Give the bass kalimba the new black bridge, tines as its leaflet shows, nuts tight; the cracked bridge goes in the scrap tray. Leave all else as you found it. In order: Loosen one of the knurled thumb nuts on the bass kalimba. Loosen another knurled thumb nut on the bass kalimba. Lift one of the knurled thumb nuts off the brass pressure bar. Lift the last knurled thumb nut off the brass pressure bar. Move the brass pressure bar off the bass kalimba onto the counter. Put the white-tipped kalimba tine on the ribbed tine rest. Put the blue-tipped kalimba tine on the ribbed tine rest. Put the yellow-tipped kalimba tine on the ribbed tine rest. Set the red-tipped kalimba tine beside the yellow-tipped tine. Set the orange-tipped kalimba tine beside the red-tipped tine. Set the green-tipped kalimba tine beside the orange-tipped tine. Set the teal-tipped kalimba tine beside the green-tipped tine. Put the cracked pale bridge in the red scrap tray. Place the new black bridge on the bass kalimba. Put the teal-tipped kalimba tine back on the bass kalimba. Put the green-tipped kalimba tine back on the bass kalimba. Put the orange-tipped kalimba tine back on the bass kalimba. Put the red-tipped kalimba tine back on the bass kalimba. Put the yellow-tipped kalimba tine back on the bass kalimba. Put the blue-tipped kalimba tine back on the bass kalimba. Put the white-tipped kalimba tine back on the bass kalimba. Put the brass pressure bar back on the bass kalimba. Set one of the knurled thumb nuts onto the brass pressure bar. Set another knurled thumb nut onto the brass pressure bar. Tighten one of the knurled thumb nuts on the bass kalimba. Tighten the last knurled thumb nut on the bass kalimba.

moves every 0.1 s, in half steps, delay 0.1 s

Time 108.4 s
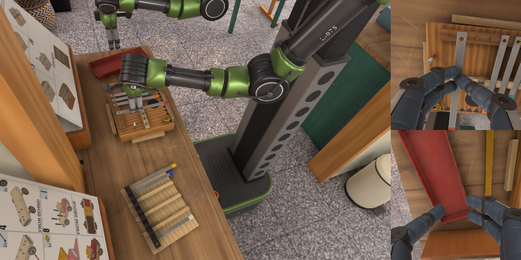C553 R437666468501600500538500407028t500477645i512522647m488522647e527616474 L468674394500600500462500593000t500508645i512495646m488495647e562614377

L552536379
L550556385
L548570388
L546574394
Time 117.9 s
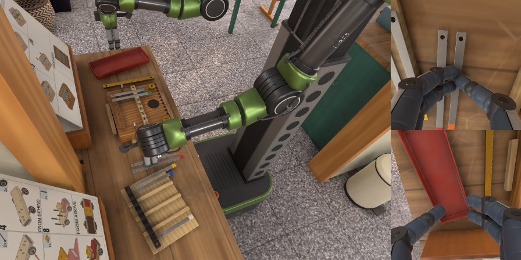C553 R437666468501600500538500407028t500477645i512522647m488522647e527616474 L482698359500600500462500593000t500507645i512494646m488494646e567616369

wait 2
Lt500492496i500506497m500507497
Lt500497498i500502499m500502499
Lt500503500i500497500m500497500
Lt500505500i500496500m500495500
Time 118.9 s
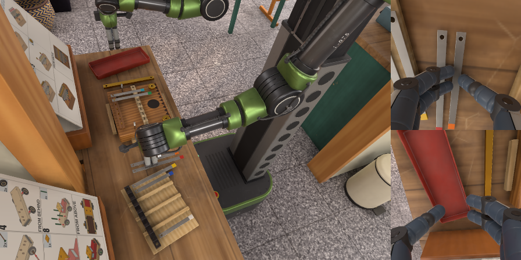C553 R437666468500600500538500407028t500477645i512522647m488522647e527616474 L482698359500600500462500593005t500512645i512490647m488489646e567616369

L498458513
L490444530
L482432551
L472422571
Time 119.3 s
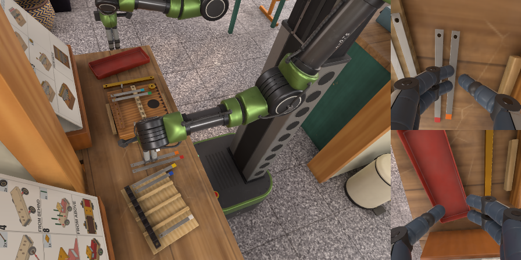C553 R437666468501600500538500407028t500477645i512522647m488522647e527616474 L481692362500600500462500593005t500512645i512489647m488489646e569616370

L467416585
L464414593
L462424599
L460444605
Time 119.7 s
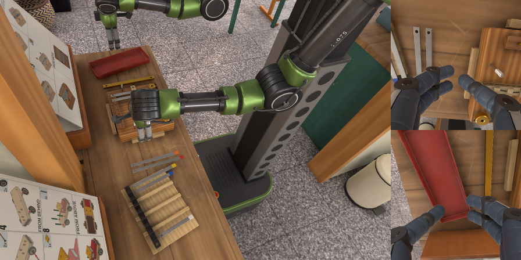C553 R437666468501600500538500407028t500477645i512522647m488522647e527616473 L476679374500600500462500593005t500512645i512489647m488489646e568616373

L457468612
L455488621
L452500626
L452508629
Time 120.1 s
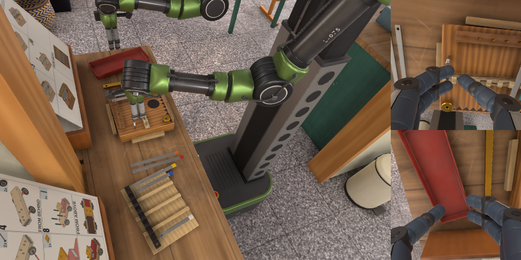C553 R437666468500600500538500407028t500477645i512522647m488522647e527616473 L469674392500600500462500593005t500512645i512489647m488489646e563615376

L453510622
L458512611
L467510592
L475506571
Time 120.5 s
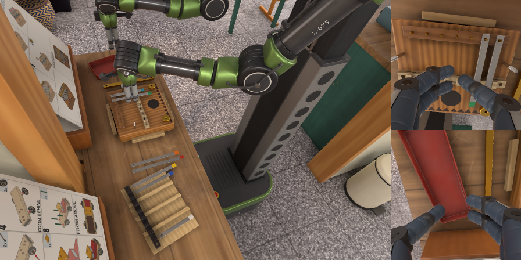C553 R437666468501600500538500407028t500477645i512522647m488522647e527616473 L461676411501600500462500593005t500512645i512489647m488489646e554611382

L486504547
L492500524
hold
hold
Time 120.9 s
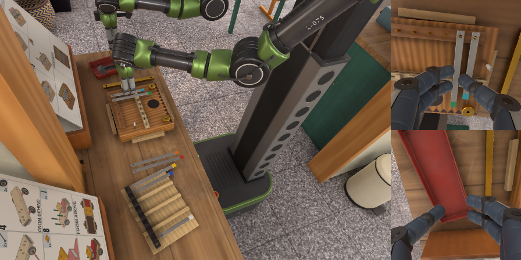C553 R437666468501600500538500407028t500477645i512522647m488522647e527616474 L458677419500600500462500593005t500512645i512489647m488489646e549608386

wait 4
L502498497
hold
hold
hold
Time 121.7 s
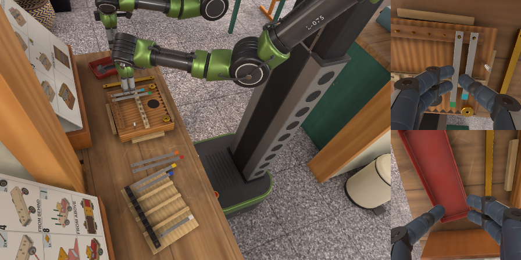C553 R437666468501600500538500407028t500477645i512522647m488522647e527616474 L458677419500600500462500593005t500512645i512489647m488489646e549608386

hold
L503510500
L503522500
L503532500
L503534500
